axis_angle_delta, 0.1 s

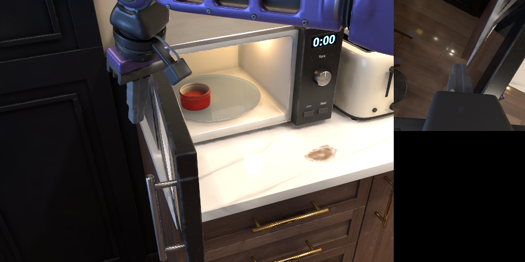R 621 35 234, 31 -15 -94, -41 -91 1, 0. Camera 263 457 545, 42 -73 -54, -88 -47 -6

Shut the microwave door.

position: -1.7 -1.1 -0.9; rotation: 1.00 0.05 0.01 0.5; gripper: 0.0
